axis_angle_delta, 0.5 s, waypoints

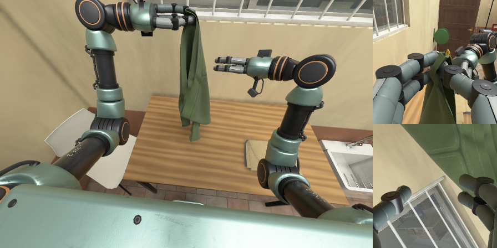R 558 -77 562, 54 77 -34, -61 64 47, 55, tips 0 -37 145, 12 36 147, -12 35 147. L 561 47 691, 17 -98 -3, -99 -17 0, 0, tips 0 7 146, 12 -4 147, -12 -4 147. Base. Camera 126 8 831, 56 6 -83, 10 -99 0

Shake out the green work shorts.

right position: -1.1 -0.7 0.8; gripper: 5.6; thumb: 0.0 0.0 0.0; index: 0.0 0.0 -0.1; middle: 0.0 0.1 0.0
left position: 0.0 0.0 0.1; rotation: -0.91 -0.40 -0.14 0.1; thumb: 0.0 -2.5 -1.5; index: 0.0 2.0 -1.1; middle: 0.0 2.0 -1.1
base: 0.0 0.0 0.0
